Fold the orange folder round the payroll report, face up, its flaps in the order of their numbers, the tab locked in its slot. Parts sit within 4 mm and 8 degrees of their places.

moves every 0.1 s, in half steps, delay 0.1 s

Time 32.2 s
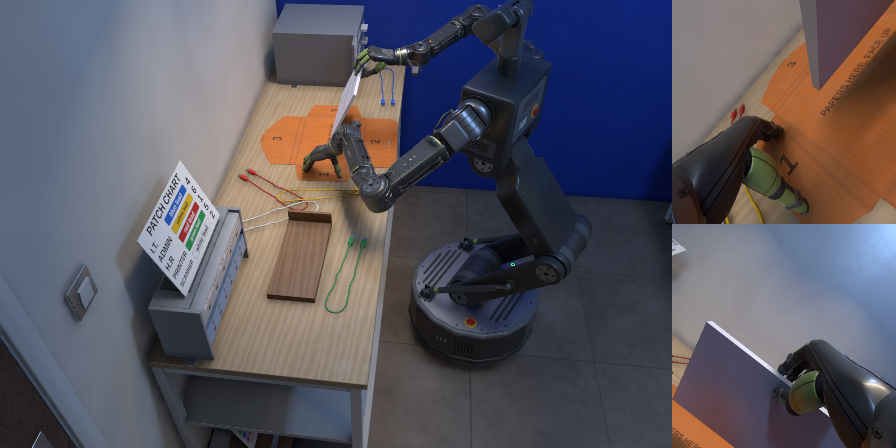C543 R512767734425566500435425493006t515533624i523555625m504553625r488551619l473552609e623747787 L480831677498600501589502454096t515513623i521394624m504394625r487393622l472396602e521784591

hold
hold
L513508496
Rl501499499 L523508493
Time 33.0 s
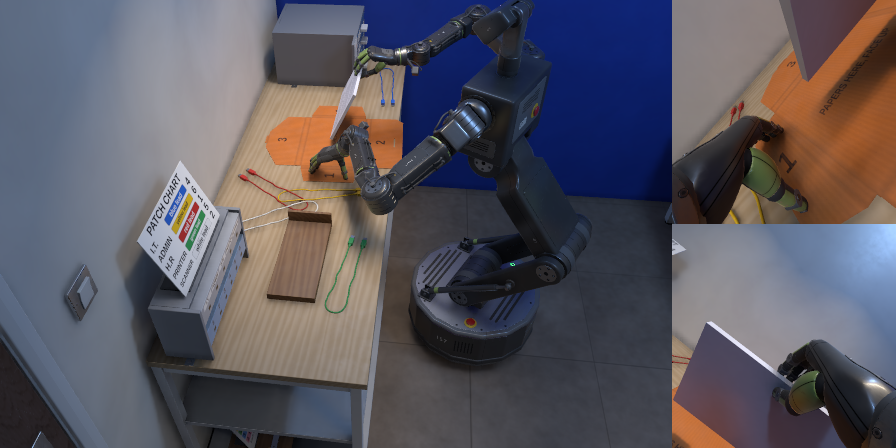C543 R512767734425566500435425493006t515533624i523555625m504553625r488551619l473552609e623747787 L487831675498600501589502454096t514511623i521394624m504391625r487393622l472396602e523783588

R510496489 L553508481m501504501
R516496477 L555508485
R519496471 L554508487t502502499
R520494468 L555508489m500504501
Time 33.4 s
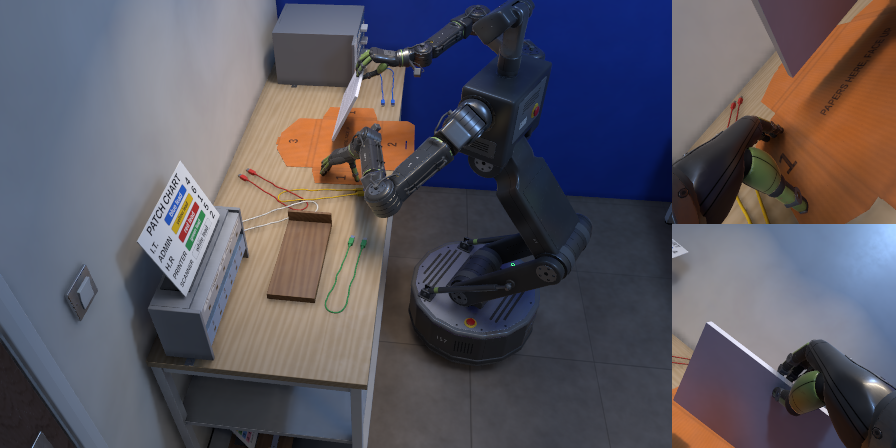C543 R514767731425566500435425493006t515533624i523555625m504553625r488551619l473552609e622748787 L497831672498600501589502454096t514511623i521394624m504392625r487393622l472396602e525782583

R521496470 L556508491
R519496471 L558508492t502502500m500504501
R519496471t500525490i497483492l501499500e488494494 L556508493499500498500
R519496471 L554508492
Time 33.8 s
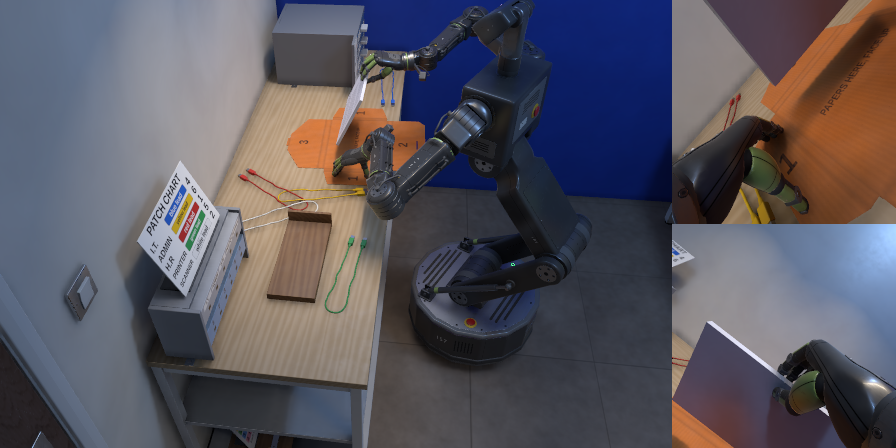C543 R518767725424566500435425493006t515533624i523555625m504553625r488551619l473552609e620748786 L507831670498600501589503454096t515512623i521394624m504393625r487393622l472396602e527782581

R521496470 L545508492
R520496473 L535508494
R512494483
L508508498t501502499m501504501
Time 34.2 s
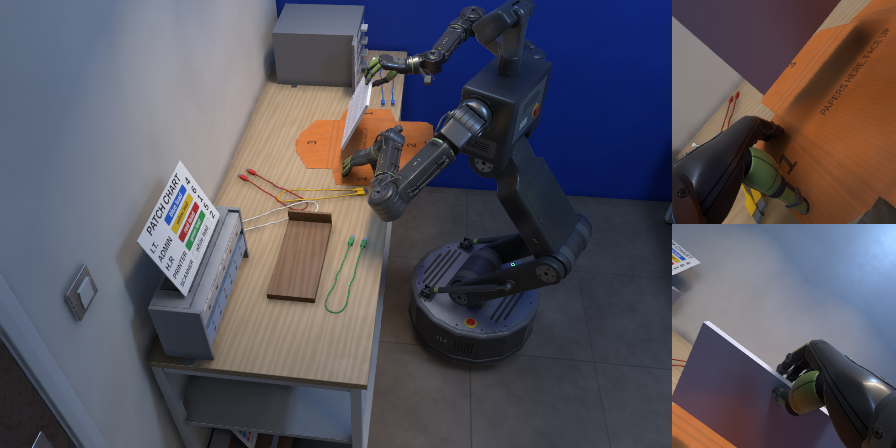C543 R521767719425566500435425493006t516533624i525555625m504553624r488551619l474553609e618748784 L514831669498600501589502454096t515512623i521394624m504393625r487393622l472396602e528783581

hold
Lm501504501
R504496500 Lt501501500
hold
